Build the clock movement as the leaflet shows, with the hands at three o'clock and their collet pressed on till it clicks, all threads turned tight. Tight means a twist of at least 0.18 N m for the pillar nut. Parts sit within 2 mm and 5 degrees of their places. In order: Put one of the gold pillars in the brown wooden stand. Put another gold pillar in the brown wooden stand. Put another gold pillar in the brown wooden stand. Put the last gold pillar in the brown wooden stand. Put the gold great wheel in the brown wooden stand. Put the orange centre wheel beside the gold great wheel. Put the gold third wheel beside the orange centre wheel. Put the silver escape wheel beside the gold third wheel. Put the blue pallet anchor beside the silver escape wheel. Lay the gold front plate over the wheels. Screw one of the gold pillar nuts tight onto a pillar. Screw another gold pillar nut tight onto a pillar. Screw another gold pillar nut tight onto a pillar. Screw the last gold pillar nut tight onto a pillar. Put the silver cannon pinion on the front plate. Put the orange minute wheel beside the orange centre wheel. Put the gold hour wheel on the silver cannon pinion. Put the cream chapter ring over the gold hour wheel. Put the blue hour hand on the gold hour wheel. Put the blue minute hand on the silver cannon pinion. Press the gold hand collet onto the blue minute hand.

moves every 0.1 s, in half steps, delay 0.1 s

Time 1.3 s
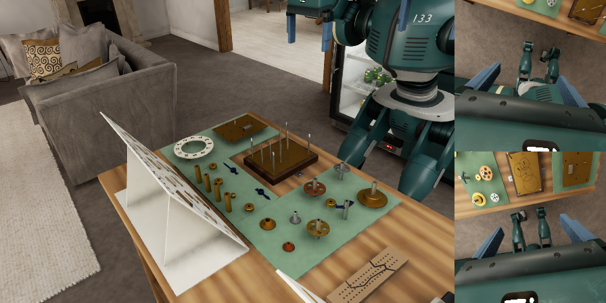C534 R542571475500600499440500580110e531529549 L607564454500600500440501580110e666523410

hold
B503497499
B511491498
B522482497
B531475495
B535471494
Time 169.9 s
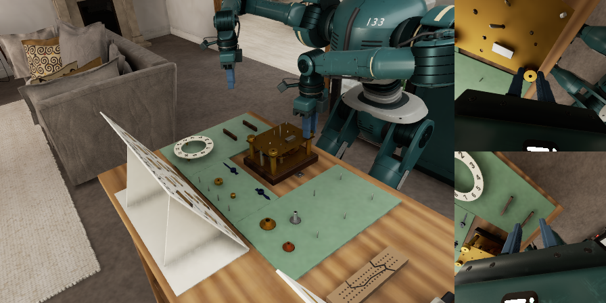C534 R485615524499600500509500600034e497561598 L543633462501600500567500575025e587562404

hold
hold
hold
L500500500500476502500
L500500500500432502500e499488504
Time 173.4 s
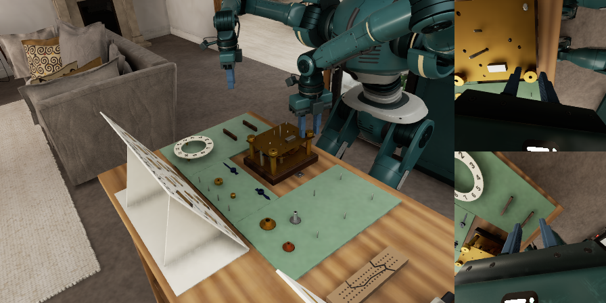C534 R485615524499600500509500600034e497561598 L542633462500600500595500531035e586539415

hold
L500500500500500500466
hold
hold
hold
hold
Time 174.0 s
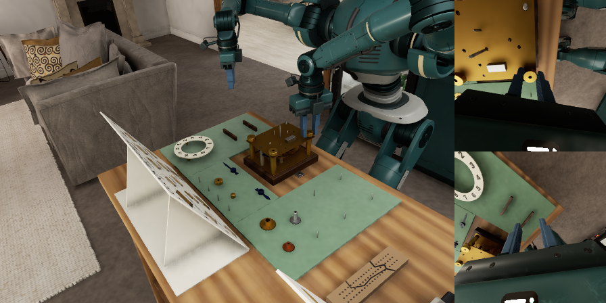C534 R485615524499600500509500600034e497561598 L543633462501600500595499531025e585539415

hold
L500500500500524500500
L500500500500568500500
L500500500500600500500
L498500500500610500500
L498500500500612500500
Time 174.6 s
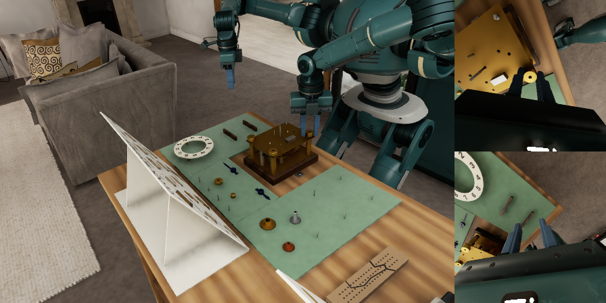C534 R485615524499600500509500600034e497561598 L543633462501600500598499480025e586542413

L498500500500612500500e502518488
L498500500500612500500
L498500500500612500500
L498500500500612500500
L498500500500612500500e501516492
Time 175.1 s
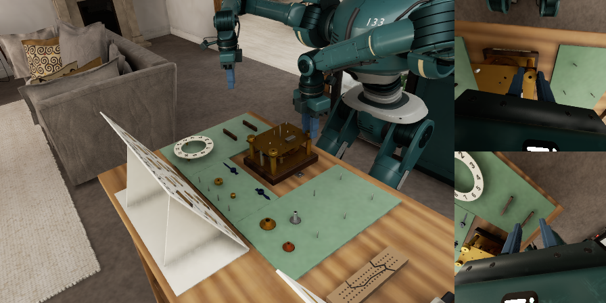C534 R485615524499600500509500600034e497561598 L543633462501600499535499406025e586547409

L498500500500612500500
L498500500500612500500
L498500500500614500500
L498500502500614500500e499512496
L498500502500612500500
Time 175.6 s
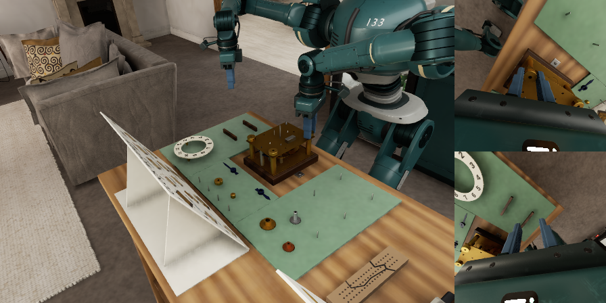C534 R485615524499600500509500600034e497561598 L543633462501600499446500416025e587552407

L498500502500614500500
L498500502500612500500
L498500502500612500500e501510496
L498500502500612500500
L500502502500612500500
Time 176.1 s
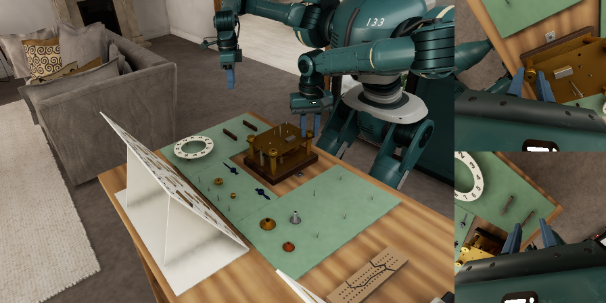C534 R485615524499600500509500600034e497561598 L543633462500600499401500511025e587556406

L500502502500614498500
L500502502500614498500e498508498
L500502502500612498500
L500502500500612500500
L500502500500614500500
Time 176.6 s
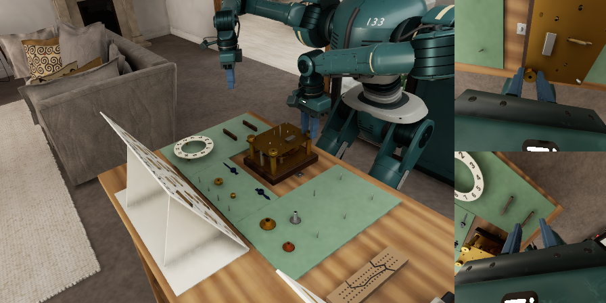C534 R485615524499600500509500600034e497561598 L542633462500600500448500585025e587559405

L500502500500612500500e502506496
L500502500500612500500
L500502500500612500500
L500502498500588500500
L500502498500544500500
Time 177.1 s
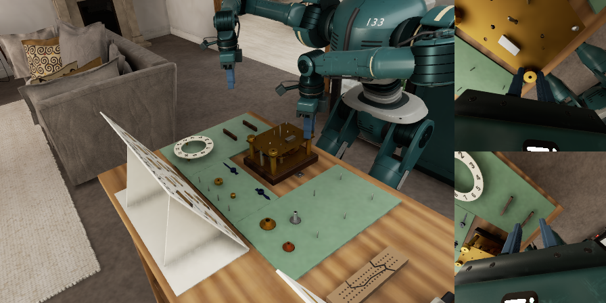C534 R485615524499600500509500600034e497561598 L542634462500600500553500585025e587561404

hold
hold
L500502498500500500510
hold
hold
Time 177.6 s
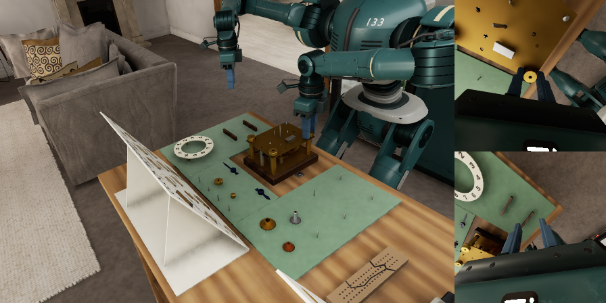C534 R485615524499600500509500600034e497561598 L542634462500600500563500578031e587562404

hold
L500498500500492500500
L500500500500454500500
L500500500500414500500e497488506
L500500502500392500500
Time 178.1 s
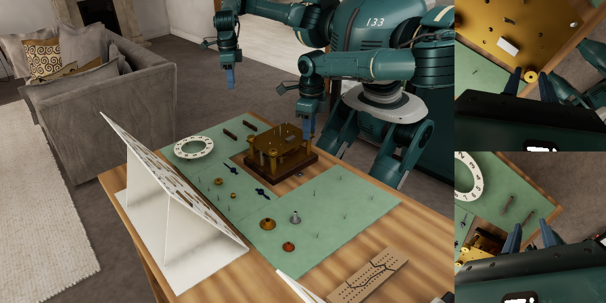C534 R485615524499600500509500600034e497561598 L542634462500600500552500586035e587562403

L500498502500386500500
L500500500500386500500e500488502
L500500498500386500500
L500500500500386500500
L500500500500386500500e499490504
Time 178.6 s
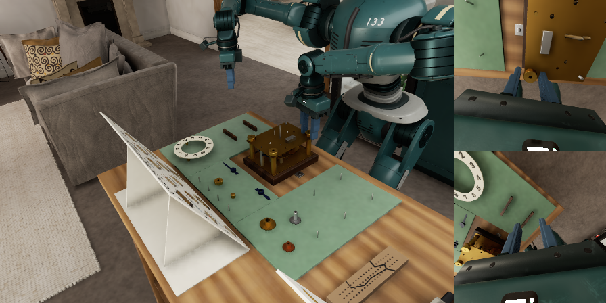C534 R485615524499600500509500600034e497561598 L542634462500600499456501590035e587559405

L500500500500386500500
L500500500500388500500
L500500500502386500500e499484506
L500500500500386500500
L500500502500386500500
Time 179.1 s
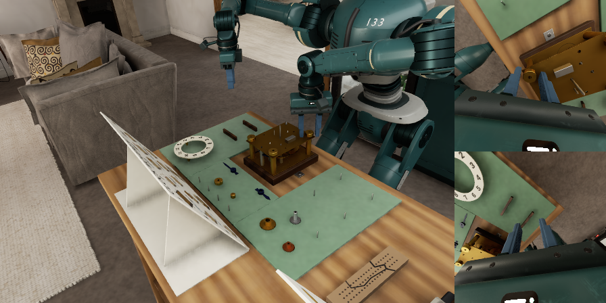C534 R485615524499600500509500600034e497561598 L542634462501600500400501508035e587556406

L500500502500386500500
L500500500500388502500
L500500500500388502500e501482506
L500500500500388500500
L500498500500388500500
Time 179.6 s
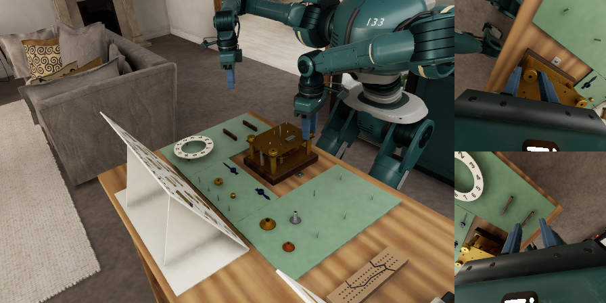C534 R485615524499600501509500600034e497561598 L542634462500600500450500413035e586553407

L500500500500388500500e499482508
L500500500500386500500
L500500500500386500500
L500500500500388500500e499480510
L500500500500386500500
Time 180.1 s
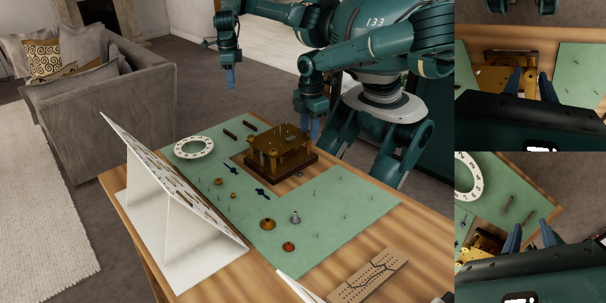C534 R485615524499600500509500600034e497561598 L542634462500600500539499408035e586548409

L500500500500388500500
L500500502500388500500e500476512
L500500500500388500500
L500498500500388500500
L500500500500394500500
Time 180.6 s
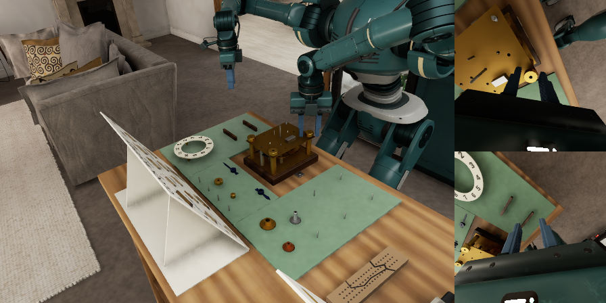C534 R485615524499600500509500600034e497561598 L542634462500600500600500496035e586543413

L500500500500432500500
L500500500500474500500
hold
L500500500500500500500
L500500500500500500466
hold
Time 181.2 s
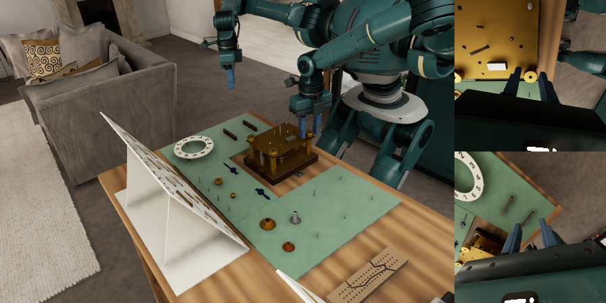C534 R485615524499600500509500600034e497561598 L542634462500600500593500536035e585540414

hold
hold
L500500500500508500500
L500500500500546500500
L500500500500588500500e502514488
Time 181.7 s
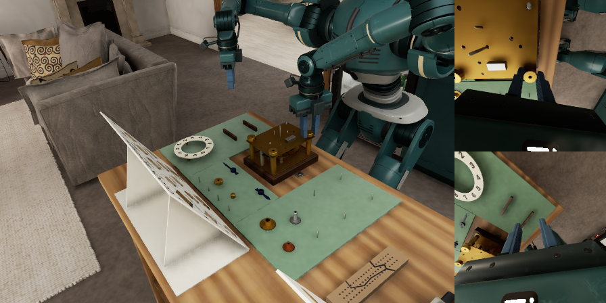C534 R485615524499600500509500600034e497561598 L543634462501600500594500535025e585540414

L500500500500610500500
L498500500500612500500
L498500500500614500500
L498500500500614500500
L498500500500614500500e501518490
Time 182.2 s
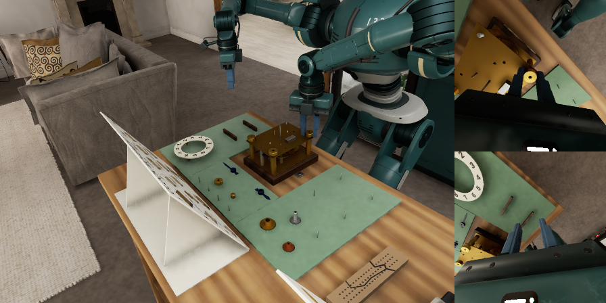C534 R485615524499600500509500600034e497561598 L543634462500600500585499447025e586545411

L498500500500612500500
L498500500500612500500
L498500500500612500500
L498500500500612500500e501514494
L498502500500614500500
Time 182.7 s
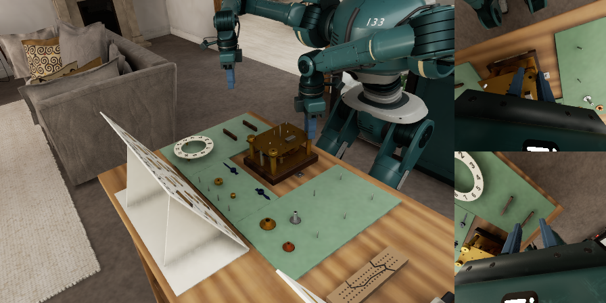C534 R485615524499600500509500600034e497561598 L543634462501600500498500400025e586551408

L498502500500614500500
L498502500500616500500
L498502502500612500500e499510496
L498502502500612500500
L498502502500614500500
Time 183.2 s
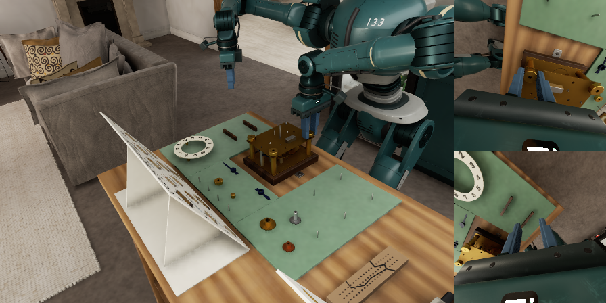C534 R485615524499600500509500600034e497561598 L543634462500600500419500442025e587554406

L498502502500614500500
L500502502500614500500e498510500
L500502502500614500500
L500502502500614500500
L500502502500614500500
